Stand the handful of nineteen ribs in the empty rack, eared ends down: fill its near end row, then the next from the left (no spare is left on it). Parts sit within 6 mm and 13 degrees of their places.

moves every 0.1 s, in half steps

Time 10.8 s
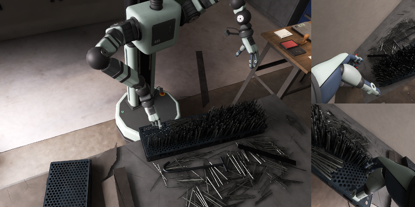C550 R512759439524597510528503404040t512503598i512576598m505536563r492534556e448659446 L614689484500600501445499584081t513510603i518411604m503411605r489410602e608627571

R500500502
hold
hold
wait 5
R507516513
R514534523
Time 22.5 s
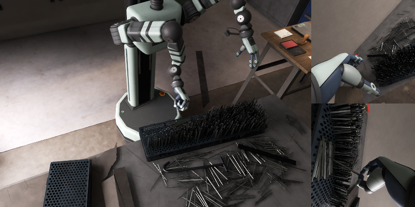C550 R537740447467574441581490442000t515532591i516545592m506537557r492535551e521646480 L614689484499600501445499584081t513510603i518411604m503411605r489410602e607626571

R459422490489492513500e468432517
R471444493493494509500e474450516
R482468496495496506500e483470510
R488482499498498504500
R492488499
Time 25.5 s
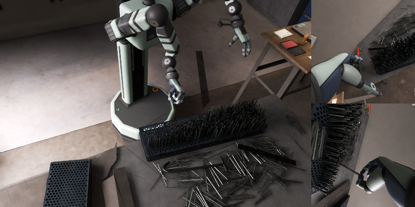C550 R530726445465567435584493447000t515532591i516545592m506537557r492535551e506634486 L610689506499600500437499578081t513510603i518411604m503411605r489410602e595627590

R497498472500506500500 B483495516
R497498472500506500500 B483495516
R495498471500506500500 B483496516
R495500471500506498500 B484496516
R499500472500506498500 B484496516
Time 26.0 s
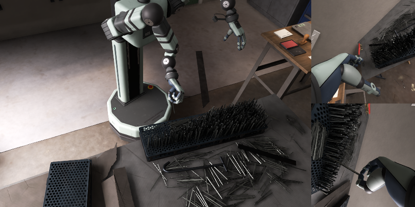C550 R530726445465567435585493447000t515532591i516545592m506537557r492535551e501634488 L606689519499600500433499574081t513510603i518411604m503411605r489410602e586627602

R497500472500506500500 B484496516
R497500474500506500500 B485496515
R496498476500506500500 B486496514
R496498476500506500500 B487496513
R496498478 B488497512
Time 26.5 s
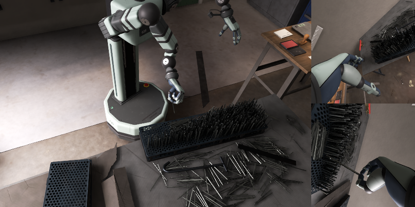C550 R530726445465567435584493447000t515532591i516545592m506537557r492535551e497635491 L602689529499600500429499570081t513510603i518411604m503411605r489410602e578627612

R498500480500504500500 B489497511
R498500482 B490498509
R497500486500504500500 B491498508
R497498488 B492498507
R499498490500502498500 B494498506
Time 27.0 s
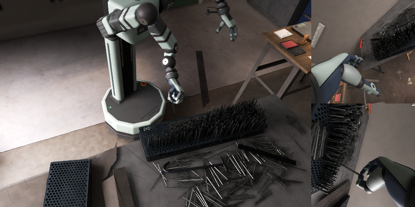C550 R529726445465567435585493447000t515532591i516545592m506537557r492535551e495636492 L599689536499600500427499568081t513510603i518411604m503411605r489410602e572627618

R497498494500502498500 B496499504
R496500496 B498500502
hold
hold
hold
hold
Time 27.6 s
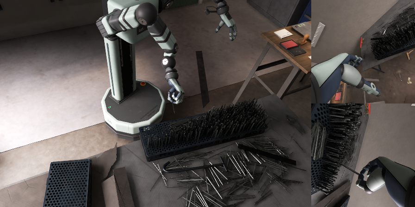C550 R529726445465567435585493447000t515532591i516545592m506537557r492535551e494636492 L599689537499600500426499568081t513510603i518411604m503411605r489410602e571627619

R479498492
R457498484
R432496471500498502500
R415494464498498502500
R403494460498498502500
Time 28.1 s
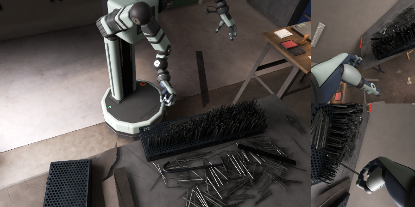C550 R517726440465567434585493448000t515532591i516545592m506537557r492535551e487633488 L599689537499600500426499568081t513510603i518411604m503411605r489410602e571627619

R400496458
R400496458500498502500
R400496458e398488454
R400494458498498504500e382492458
R400494458e367496467
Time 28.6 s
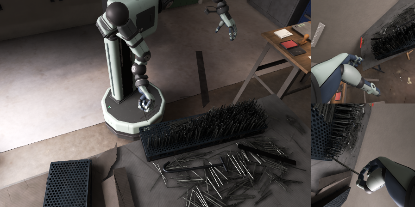C550 R491724428465565433586494449000t515532591i516545592m506537557r492535551e462629477 L599689537499600500426499568081t513510603i518411604m503411605r489410602e571627619

R400494458498498502500e353498480
R402494458e352504494
R402496458498498502500e371508507
R404496458498496502500e420498518
R402496456e472486517
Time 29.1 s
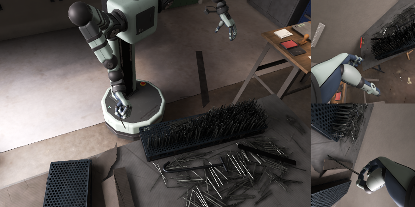C550 R465724417464563431587495450000t515532591i516545592m506537557r492535551e429629477 L598688537499600500426499568081t513510603i518411604m503411605r489410602e571627619

R402492456498498504500e507486509
R400492456498498504500e520496498
R398494456498498502500e527508489
R398494456496498502500e524518478
R400492458e496526480
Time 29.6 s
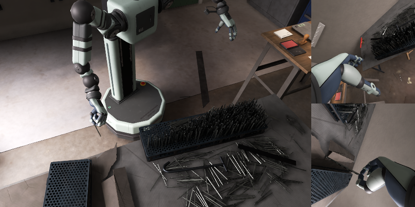C550 R439722405464561429588497452000t515532591i516545592m506537557r492535551e433629476 L599689537499600500426499568081t513510603i518411604m503411605r489410602e571627619

R402492458498498502500
R402494458498498502500
R411496463e474534481
R427496471498500502500e486532481
R452496479498500502500e489524487
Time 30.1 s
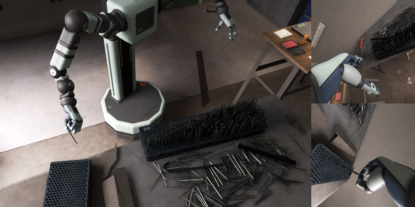C550 R415721395464559428589498454000t515532591i516545592m506537557r492535551e426636472 L598688537500600500426499568081t513510603i518411604m503411605r489410602e571627619

R473496489
R486496497
R490496499
hold
hold
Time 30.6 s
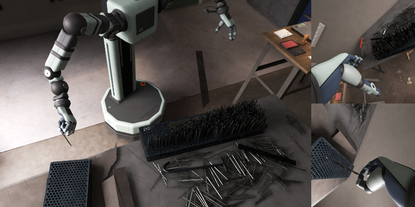C550 R411721393464559428589498454000t515532591i516545592m506537557r492535551e424638471 L598689537499600500426499568081t513510603i518411604m503411605r489410602e571627619

R500498502
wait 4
R502496504
hold
hold
hold
R513508491502498500500
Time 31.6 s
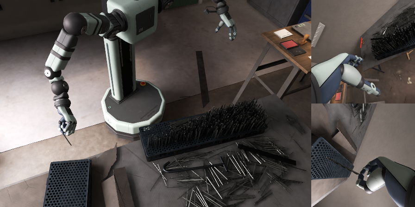C550 R411720393464559428589498454000t515532591i516545592m506537557r492535551e425638471 L598689537499600500426499568081t513510603i518411604m503411605r489410602e571627619

R528522477504498500500
R542534464506498501500
R550542457506498503500
R550548461506498503500
R545550470506498503500
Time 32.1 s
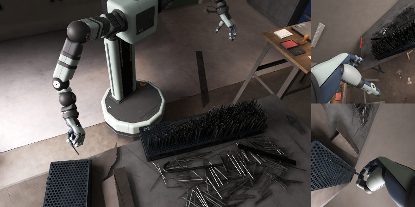C550 R421730383464562430589501455000t515532591i516545592m506537557r492535551e428645466 L599689537499600501426499568081t513510603i518411604m503411605r489410602e571627619

R533550487504498500500
R522546502
R509536509
R505522509
R503512508
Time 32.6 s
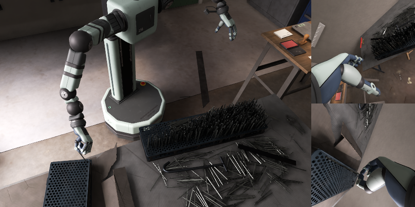C550 R426741382465563431590502456000t515532591i516545592m506537557r492535551e429653463 L598689537499600500426499568081t513510603i518411604m503411605r489410602e571627619

R503508506
hold
hold
hold
R500498504
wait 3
R500502504
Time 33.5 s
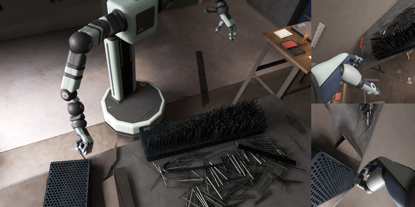C550 R427743383465563431590502456000t515532591i516545592m506537557r492535551e429653462 L598689537499600500426499568081t513510603i518411604m503411605r489410602e571627619

R499508506502500500500
R499512506
R500512504
R500510504e490510499
R500506502
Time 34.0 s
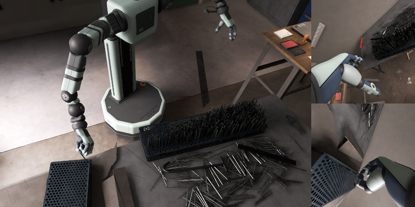C550 R427746383465564431590503456000t515532591i516545592m506537557r492535551e428656462 L598689537499600500426499568081t513510603i518411604m503411605r489410602e571627619

hold
hold
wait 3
R500498504
R501498506498500500500
hold
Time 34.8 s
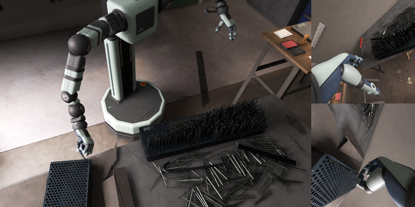C550 R427747384465563431590502456000t515532591i516545592m506537557r492535551e427656462 L598689537499600500426499568081t513510603i518411604m503411605r489410602e571627619

R502498504498500500500
R500498504498500502500
R499498506496500502500
hold
R501498506
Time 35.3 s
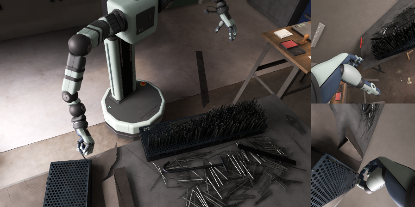C550 R427747384464561430590502456000t515532591i516545592m506537557r492535551e427656462 L598689537499600500426499568081t513510603i518411604m503411605r489410602e571627619

R501500506498500500500
R502502504
R500508504
R500510504
R500512504
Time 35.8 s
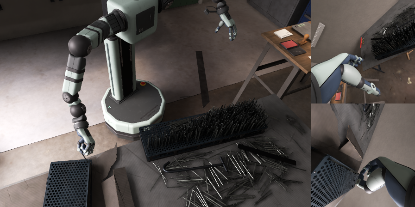C550 R427748385464561429590502456000t515532591i516545592m506537557r492535551e427657461 L598689537499600500426499568081t513510603i518411604m503411605r489410602e571627619

R500510504t500504498i501498499
hold
R500500504
hold
hold
hold
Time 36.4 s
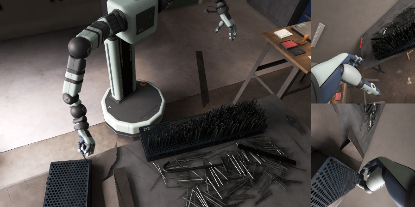C550 R427750385464561429590502456000t515532590i516545592m506537557r492535551e427659461 L598689537499600500426499568081t513510603i518411604m503411605r489410602e571627619

R501504506496500502500
R501508508492500501500
R501510510490500501500
R501508510490500501500
R501510510490500503500
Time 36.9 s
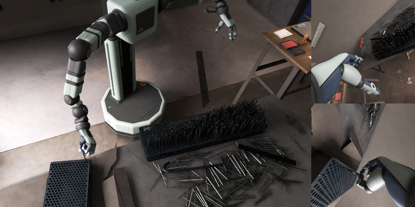C550 R427752386464556426590500456000t515532590i516545592m506537557r492535551e426662461 L598689537499600500426499568081t513510603i518411604m503411605r489410602e571627619

R501510510490500501500
R501508510492500501500
R499506508494500501500
R499504506
R500500504
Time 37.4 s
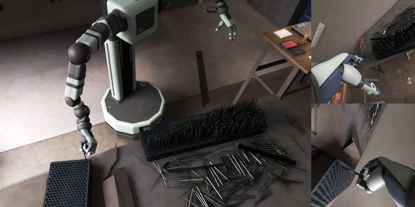C550 R427755388463551422590499456000t515532590i516545592m506537557r492535551e425666460 L598689537499600500426499568081t513510603i518411604m503411605r489410602e571627619

hold
hold
hold
R500498504t500502499
Rt500501500i500499500
Rt500499500i500501500
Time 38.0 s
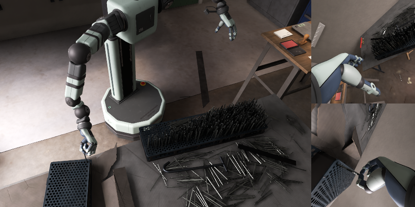C550 R427755388463551422590498456000t515532591i516545593m506537557r492535551e425666460 L598689537499600500426499568081t513510603i518411604m503411605r489410602e571627619

hold
Rt500498500i500502500
Rt500496500i499505500m500500502r500500502
Rt500493500i499507499m500500503r500499503
Ri499507499m500500504r500499503
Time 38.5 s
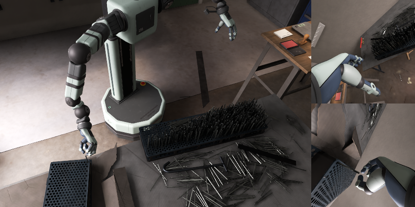C550 R427755388463551422590498456004t515527590i516551592m506536559r492534553e425666460 L598689537499600500426499568081t513510603i518411604m503411605r489410602e571627619

Rt500496500r500499502
Ri499502500m500500502r500500502
hold
Rr500500501
hold
R500494502
R500490502
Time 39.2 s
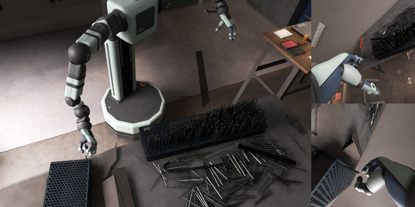C550 R427754388463551422590498456008t515525591i515554592m506536562r492534556e425666460 L598689537499600500426499568081t513510603i518411604m503411605r489410602e571627619

R500484502
R500480504
R500484502
R500492502498502500500
hold
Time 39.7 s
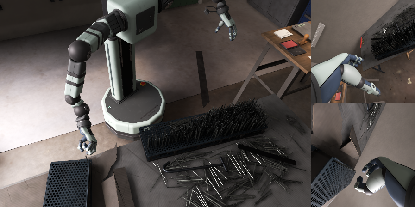C550 R427752388462550422589498455008t515525591i515554592m506536562r492534556e426663460 L598689537499600500426499568081t513510603i518411604m503411605r489410602e571627619

R500498502500500500500
hold
hold
R503482508t500498500i500502500
R508464517t499495501i499505500
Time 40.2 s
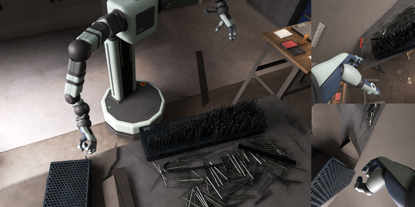C550 R428750389463551422590498456009t514524591i515555592m506536562r492534556e427662461 L598689537499600501426499568081t513510603i518411604m503411605r489410602e571627619

R525450529505504494500t499492501i499509500
R542448540509508489500t499490501i499511500e525430516
R562462548514512483500t498489500i499511500e520432520
R575482552520516480500t499488503i499511504e518444520
R583494552522518476500t499490505i499510506e516454518
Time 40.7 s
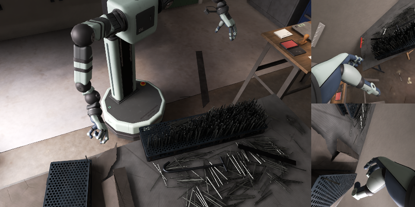C550 R442742400463565433584492446032t513509593i513570594m506536562r492534556e432646465 L598689537499600500426499568081t513510603i518411604m503411605r489410602e571627619

R583498554522518476500t500493505e515464515
R581498554522518476500i500503503e515470514
R581496554522516476500t500498501i500501501e515476512
R581496552522516476500t500499501e517482508
R581498552524518476500e524488504
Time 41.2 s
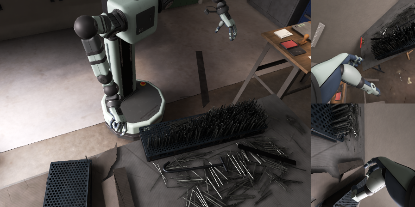C550 R464742414471583453572487432040t513503597i512575598m506536562r492534556e435639468 L598689537499600500426499568081t513510603i518411604m503411605r489410602e571627619

R581498552524518476500e530492501
R579498552522518476500e536496500
R579498552522518476500e542498498
R579498552522518476500e546500499
R581498552522520476500e546500501
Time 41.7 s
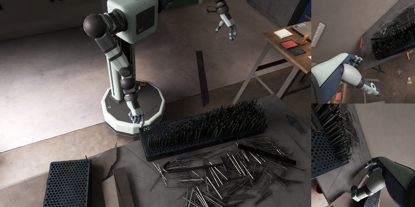C550 R487743428485596475557488419040t513503598i512575598m506536562r492534556e445637468 L599689537499600500426499568081t513510603i518411604m503411605r489410602e571626619

R579500552522520476500e548502501
R580500550522518476500
R580502550523518474500
R578514548523518474500
R574528545522518476500
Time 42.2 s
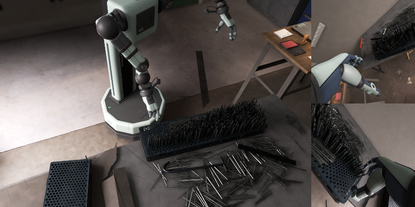C550 R508745441505600496541494409040t513503598i512575598m506536562r492534556e457639468 L599689537499600500426499568081t513510603i518411604m503411605r489410602e571626619

R567550539522516476500
R559568532520516476500
R544576520516514481500
R529570513512510485500
R515548508507506491500
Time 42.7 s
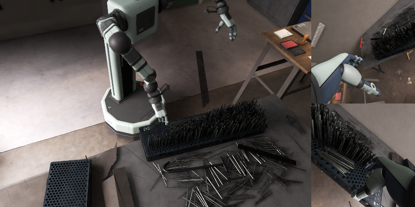C550 R521762447522597509529503404040t513503598i512575598m506536562r492534556e468653464 L599689537499600500426499568081t513510603i518411604m503411605r489410602e571627619

R508526505505502494500
R504512504
R500508502500500498500
R500504500
hold
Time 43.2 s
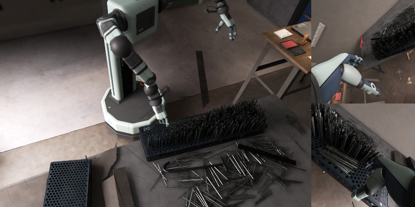C550 R522765448524597510529503404040t513503598i512575598m506536562r492534556e469657463 L599689537499600500426499568081t513510603i518411604m503411605r489410602e571627619

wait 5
R498500500
hold
hold
hold
R513504513500496500500
R528508527500492500500
R542512540500488500500
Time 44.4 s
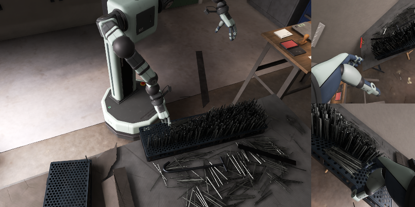C550 R526767451523597511532503405040t513503598i512575598m506536562r492534556e472658464 L599689537499600500426499568081t513510603i518411604m503411605r489410602e571626619

R550514545500486500500
R544514541500486500500
R533514531500490500500
R517512516500494498500
R505510507
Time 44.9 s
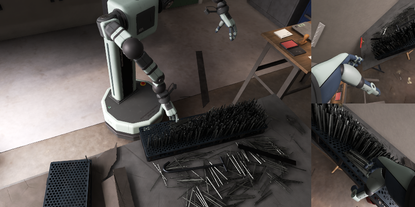C550 R535771459522597513541503409040t513503598i512575598m506536562r492534556e480662467 L599689537499600500426499568081t513510603i518411604m503411605r489410602e571626619

R498506502
R498502502500500500500
R498500500
hold
hold
R500504502
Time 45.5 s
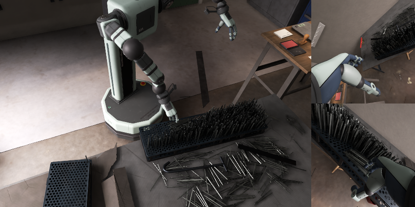C550 R535772459522597514541503409040t513503598i512575598m506536562r492534556e481663467 L599689537499600500426499568081t513510603i518411604m503411605r489410602e571627619

R500508502
R498508502
R494506499
R490506497
R486504497i500501501
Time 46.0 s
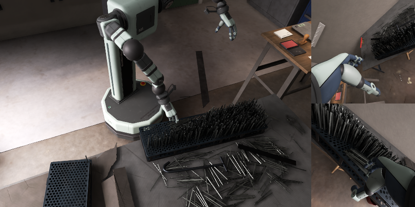C550 R535773458523596513541502409040t513503598i513575598m506536562r492534556e481664467 L599689537499600500426499568081t513510603i518411604m503411605r489410602e571626619

R480504494
R477504494
R473504491i499501501
R471504493502502502500
R471506491e477506488
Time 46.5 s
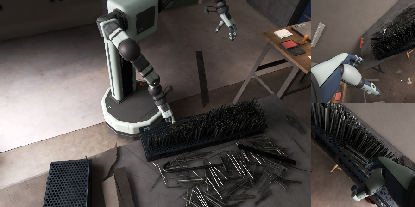C550 R530772457523597513540502409041t513503598i513576598m506536562r492534556e477663465 L599689537499600500426499568081t513510603i518411604m503411605r489410602e571627619

R473504491i498500501e475504488
R478500494e483498492
R482494496502502500500t500502498i499498498e490492497
R488486495t500505494i500494493e486488497
R487482491502502496500t500508493i501491492e478490494
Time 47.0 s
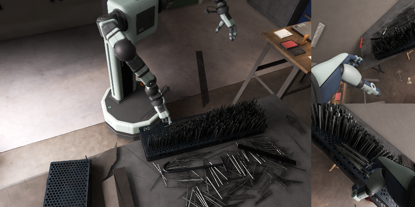C550 R526771454523596513539503408035t513506594i512572595m506536562r492534556e473662463 L599689537499600500426499568081t513510603i518411604m503411605r489410602e571626619

R484490482503502494500t501510495i501490495
R480498474501504490500t501511497i501490498
R479504468501506488500t501511499i501490500
R477508466503506486500t501510500i501489500
R479506468503506486500t501507500i501495500
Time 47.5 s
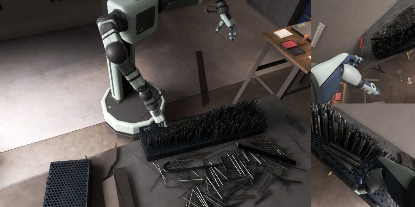C550 R521771447533593514536501407013t514521591i514556592m506536562r492534556e464663460 L599689537499600500426499568081t513510603i518411604m503411605r489410602e571627619

R479506470501506488500i501495500
R482504476501504490500t500504500i500496500
R489502485501504492500t499496499i500497499
R493502489t500503497i501491496m500500499r500500498
R495502493500502496500t500499500i500499500m500500501r500499500
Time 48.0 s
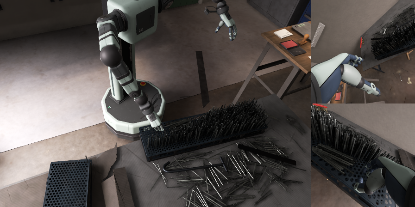C550 R518772442539591513533500405006t514524589i515549590m506536562r492534555e458666459 L599689537499600500426499568081t513510603i518411604m503411605r489410602e571627619

R496500498t501502501r500500501
Rt500502501r500500501
Rt501504498i501496498m500500499r500501499
Rt500501500i500501500m499500500r500500499
Rt500501500r500500501
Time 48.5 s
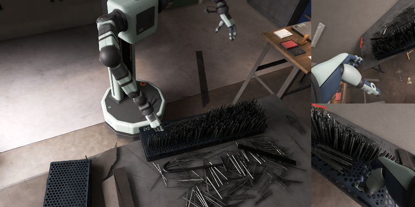C550 R517772442540591513532500405003t515527590i515550591m505536562r492534555e457667458 L599689537499600500426499568081t513510603i518411604m503411605r489410602e571627619

Rr500500501
Rt500500501
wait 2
R510500505500502500500
R519502510500504500500
R523504514500506500500
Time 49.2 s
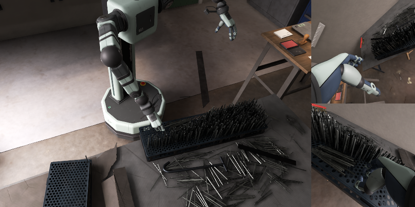C550 R519773442540590513531500405005t515527591i515552591m505536563r492534556e459667459 L598689537499600500426499568081t513510603i518411604m503411605r489410602e571627619

R523504514500506500500
R521506512500506500500
R517508510500504500500
R510508505
R506506503500502500500
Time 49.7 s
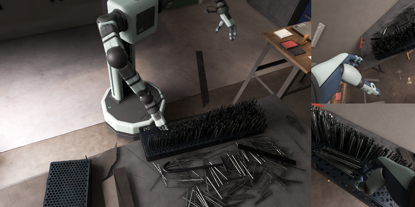C550 R525775445541590512527500404005t515527591i515552591m505536563r492534556e465669460 L599689537499600500426499568081t513510603i518411604m503411605r489410602e571627619

R502504502
hold
hold
Rt500502500i500499500
Rt500505500i500495501
hold
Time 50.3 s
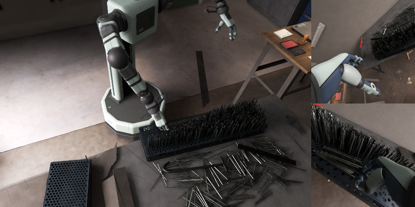C550 R525776445541590511526500404001t515530591i515550592m505536562r492534556e465670460 L599689537499600500426499568081t513510603i518411604m503411605r489410602e571627619

Rt500504500i501495500
Rt500503500i501494499
Rt500503500i501494499
Rt500503499
Rt500500499i500499499
